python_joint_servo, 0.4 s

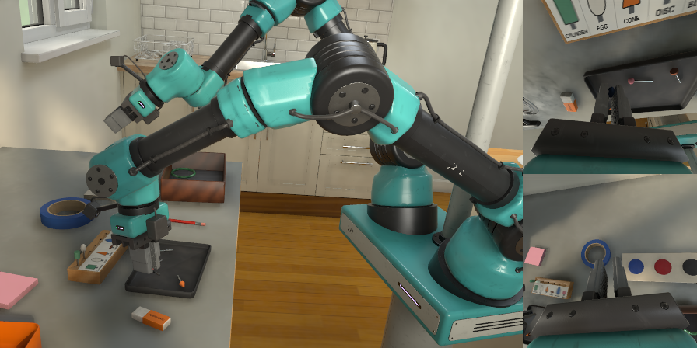R joints 0 30 110 -125 22 -65, 744 -251 207, 76 -10 -64, -13 -99 0, 13. L joints -8 55 73 152 -65 -20, 690 83 40, -10 12 -99, -70 -71 -2, 9. Camera 714 824 509, -27 -89 -37, -96 26 7
right.servo_j([0.005, 0.518, 1.924, -2.175, 0.390, -1.127])
right.gripper.move(0.013)
left.servo_j([-0.146, 0.964, 1.267, 2.645, -1.141, -0.353])
left.gripper.move(0.009)

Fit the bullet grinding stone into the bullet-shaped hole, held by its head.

left.servo_j([-0.209, 0.911, 1.334, 2.483, -1.006, -0.116])
left.gripper.move(0.008)
